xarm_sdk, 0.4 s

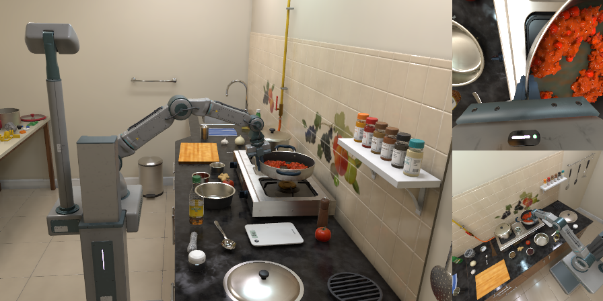R 130 -690 207, 1 -18 -98, 1 -98 18, 4. Base. Camera -1566 -272 861, 94 -14 -31, -14 -99 3
arm.set_servo_cartesian([129.8, -690.1, 206.9, 169.6, -0.3, 0.6])
arm.set_gripper_position(33)
base.move(0.0, 0.0, 0.0)

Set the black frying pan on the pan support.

arm.set_servo_cartesian([150.6, -709.9, 177.3, 166.3, -0.9, -1.2])
arm.set_gripper_position(0)
base.move(-0.1, 0.0, 0.0)
